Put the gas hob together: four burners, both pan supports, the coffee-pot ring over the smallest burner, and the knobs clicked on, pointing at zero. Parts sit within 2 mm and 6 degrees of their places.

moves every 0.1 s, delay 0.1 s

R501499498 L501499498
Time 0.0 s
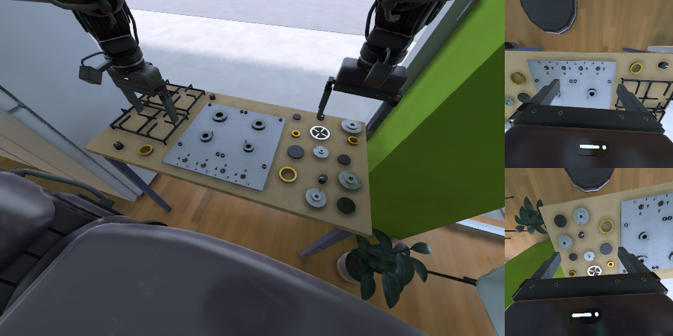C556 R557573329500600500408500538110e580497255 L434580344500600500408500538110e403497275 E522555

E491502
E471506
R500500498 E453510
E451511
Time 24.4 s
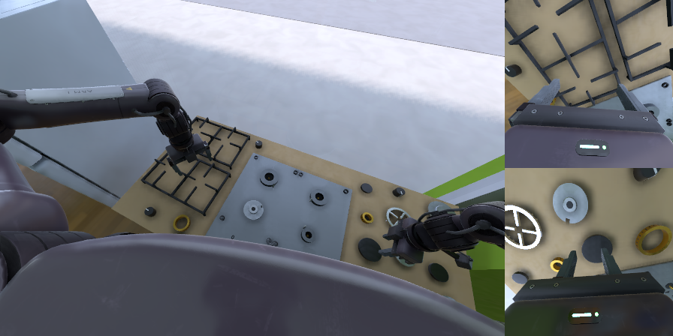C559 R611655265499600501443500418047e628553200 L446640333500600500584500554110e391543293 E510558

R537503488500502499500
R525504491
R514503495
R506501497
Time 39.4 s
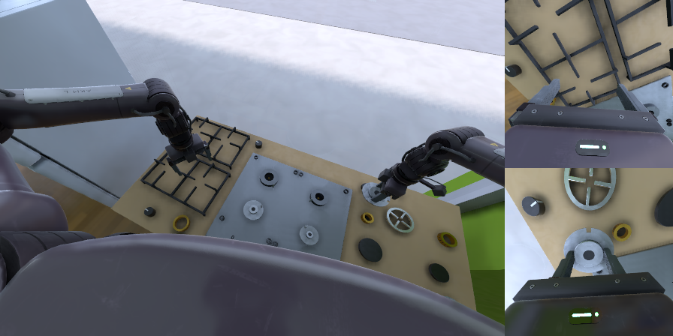C559 R614652311501600500439501421056e628553243 L446639333500600500584500554110e390543292 E510558

R439499513500509500500e486505533
R440499513500509500500e484507533
R440498513500510501500e480506536
R440499512500510501500e475507539
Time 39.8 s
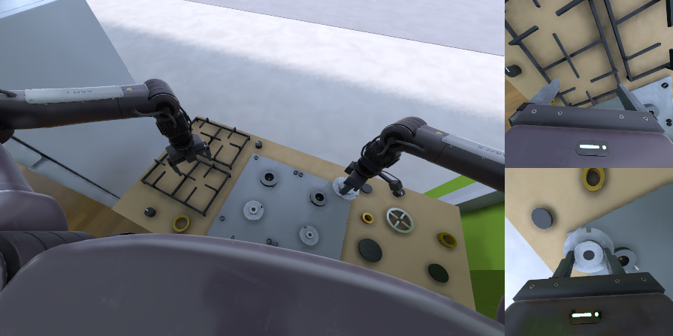C559 R587653317501600500428501431056e623555256 L446640333500600500584500554110e391543292 E510558

R440499514501510500500e472507538
R440499514501510500500e468509537
R441499513500510501500e464505537
R440500512500509501500e460502536
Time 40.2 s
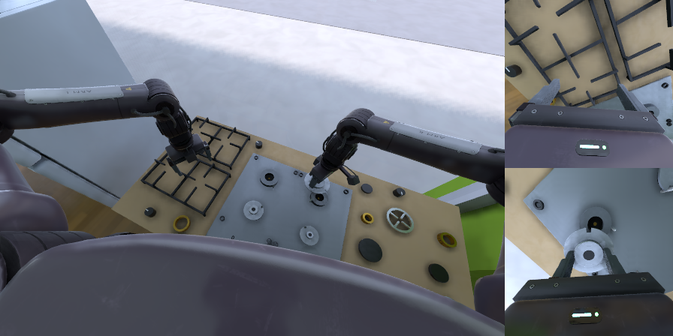C559 R561653323501600500418501443056e611558272 L446640333500600500584500554110e391543292 E510558

R440500513500509500500e454498535
R441500513500508500500e450498532
R441500514501506500500e449503526
R448502511501505500500e452507520
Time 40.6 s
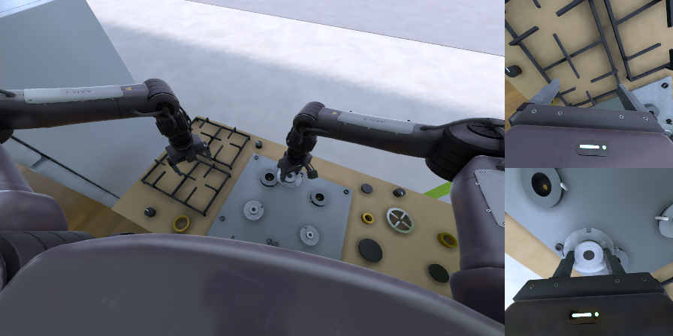C559 R534653330501600500411500454056e592558287 L446640333500600500584500554110e391543292 E510558

R458502508501504501500
R474502505500503501500
R490502501
hold
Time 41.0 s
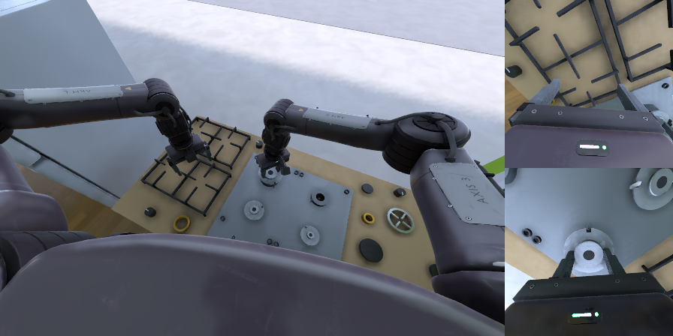C559 R519654333500600500409500459056e576560293 L447640332500600500584500554110e392543292 E510558

hold
R502499499
hold
hold
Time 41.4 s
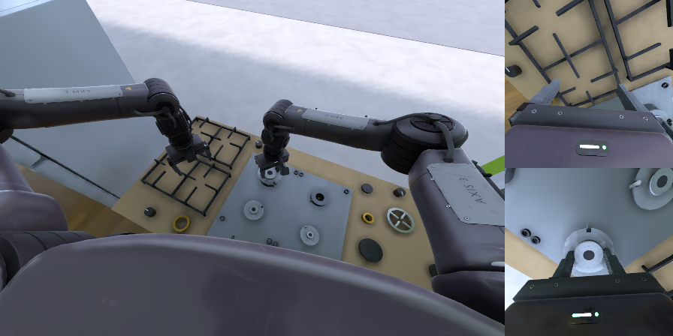C559 R518655333500600500409500459056e575561293 L446640333500600500584500554110e391543292 E510558

hold
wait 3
R502499499
R504499498
hold
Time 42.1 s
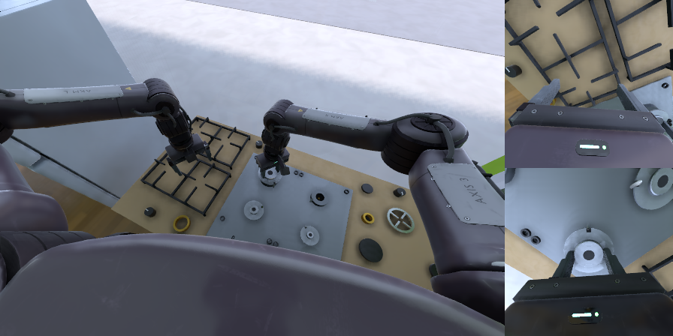C559 R519655333500600500409500459056e575561293 L446640332500600500584500554110e391543292 E510558

hold
hold
R500499499
hold
hold
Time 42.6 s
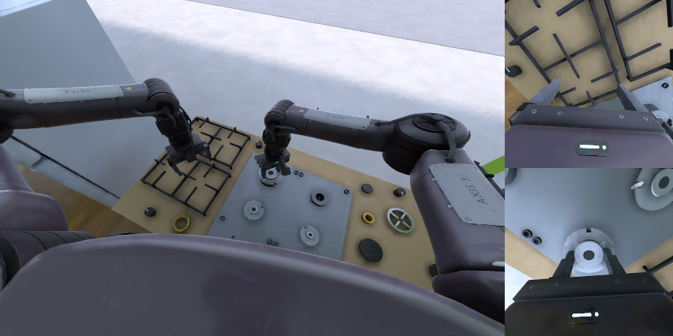C559 R519655333500600500409500459056e576561293 L446640332500600500584500554110e391543292 E510558

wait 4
R500501499
R500504499
R500507499
R501509499
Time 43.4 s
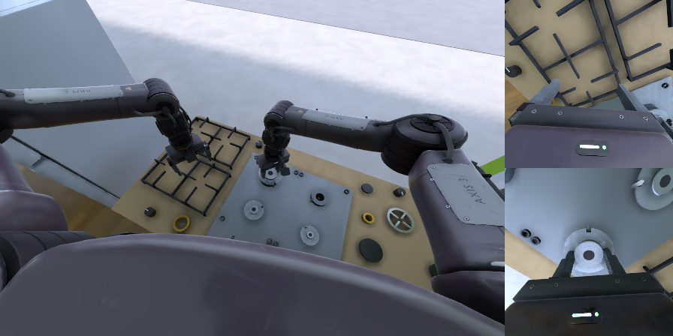C559 R519656333500600500409500459056e575561293 L446640333500600500584500554110e391543292 E510558

R501509498
R501508498
R501505498
R501502498
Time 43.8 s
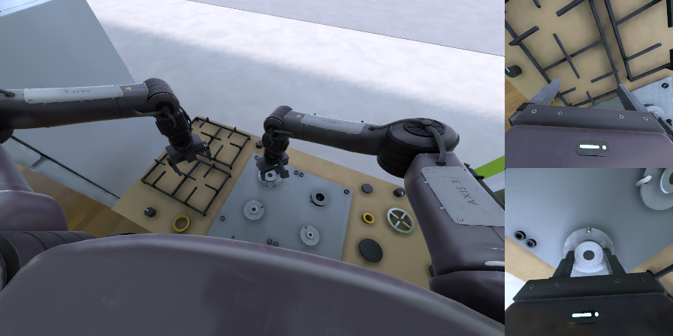C559 R519660333500600500409500459056e574563293 L446640332500600500584500554110e391543292 E510558

hold
hold
R501500499500500500513 L501499499500500500460
L501499499500500500460
L501499499500500500460
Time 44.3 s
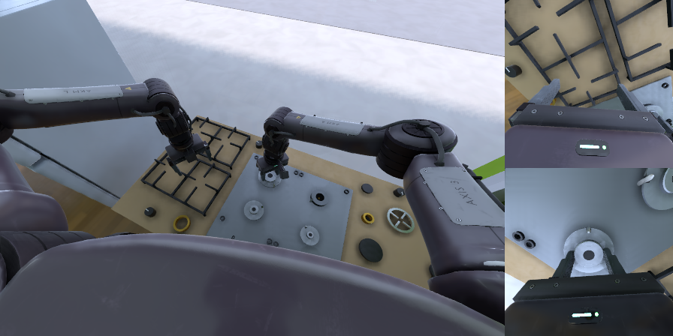C559 R519661334500600500409500459056e574564293 L446640333500600500584500554110e391543292 E510558

L501499499500500500460
L501499498500500500462
R500499498
hold
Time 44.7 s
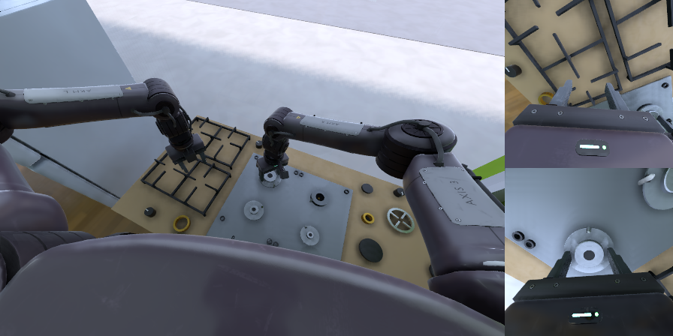C559 R519661333500600500409500459069e574564293 L447640332501600500584500554056e391543292 E510558

L500499499
R501494499
R502485499
R511478492501499500500 L508500498
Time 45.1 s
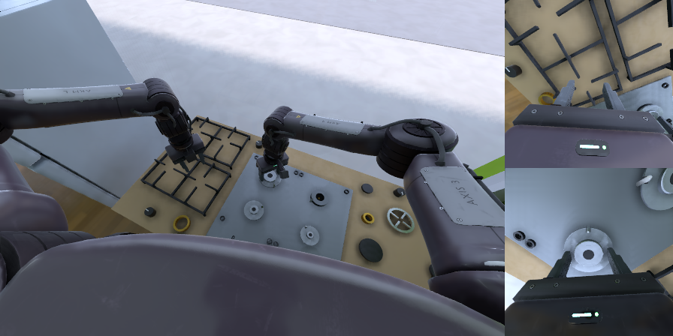C559 R519659333500600500409500458069e574564293 L446640333501600500584500554054e391543292 E510558

R528475480501498500500e533478493 L519500498
R543478470500496500500e545473486 L536501497
R552484465499495500500e550481478 L553502496
R555489462499494500500e551488471 L563503496
